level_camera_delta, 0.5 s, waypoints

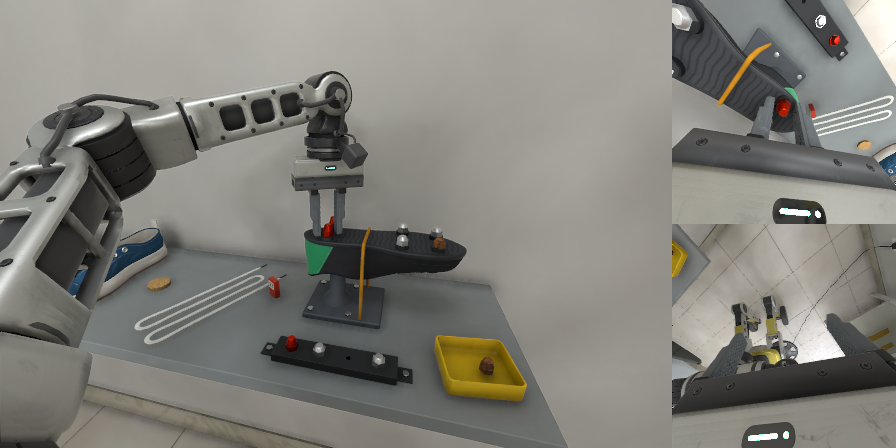R 371 11 -41, 0 100 0, 81 0 -59, 110. L -15 182 461, 0 100 0, -96 0 -27, 27. Base. Head 36 21. Camera 355, 0 36 93, 100 0 0

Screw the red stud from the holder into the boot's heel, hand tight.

R500500500 L501500500500384500500 B500500500
